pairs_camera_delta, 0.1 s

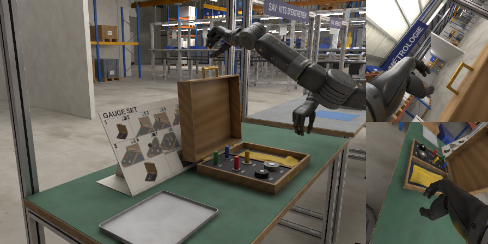R 538 43 1376, 0 97 23, -86 12 -49, 34, tips 15 22 124, 23 71 125, 6 72 125, -10 40 66, -21 39 60. L 110 -280 1211, -61 46 65, 12 86 -49, 35, tips 15 -22 124, 24 -72 125, 6 -72 125, -10 -40 66, -21 -39 59. Base. Camera 473, 0 -97 -23

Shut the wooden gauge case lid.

R: position x=+4 y=-2 z=+5 rotation rx=-0.3 ry=+0.0 rz=+0.2 grip=-1 thumb thumb_x=+0 thumb_y=+0 thumb_z=+0 index index_x=+0 index_y=+0 index_z=+0 middle middle_x=+0 middle_y=+1 middle_z=+0 ring ring_x=+0 ring_y=+0 ring_z=+0 little little_x=+0 little_y=+0 little_z=+0 | L: position x=+5 y=-5 z=+7 rotation rx=-0.3 ry=-0.1 rz=+0.2 thumb thumb_x=+0 thumb_y=+0 thumb_z=+0 index index_x=+0 index_y=-1 index_z=+0 ring ring_x=+0 ring_y=+0 ring_z=+0 little little_x=+0 little_y=+0 little_z=+0 | base forward=-7 left=-29 turn_left=-1.4
